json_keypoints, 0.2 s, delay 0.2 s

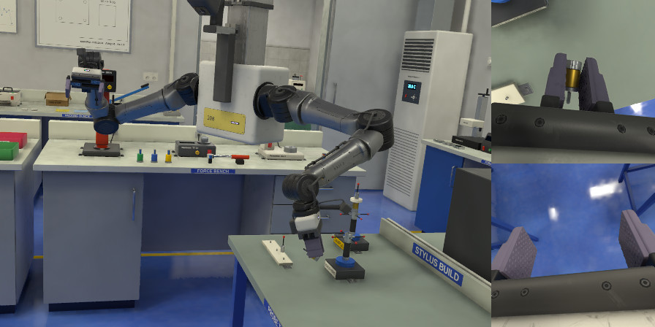R 504 -255 1203, 52 64 -57, 79 -61 4, 94. L 358 617 887, -15 29 -94, 88 47 0, 18. Base. Camera 1478 1315 1384, -74 -64 -21, -66 75 8
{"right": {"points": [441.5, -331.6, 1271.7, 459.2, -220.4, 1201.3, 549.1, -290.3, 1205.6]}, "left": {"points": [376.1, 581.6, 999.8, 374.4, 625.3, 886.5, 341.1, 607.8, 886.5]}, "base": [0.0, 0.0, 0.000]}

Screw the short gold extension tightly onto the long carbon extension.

{"right": {"points": [441.5, -331.6, 1271.7, 459.2, -220.3, 1201.3, 549.1, -290.3, 1205.6]}, "left": {"points": [362.1, 598.8, 1018.2, 355.5, 625.3, 900.6, 336.7, 607.3, 900.5]}}
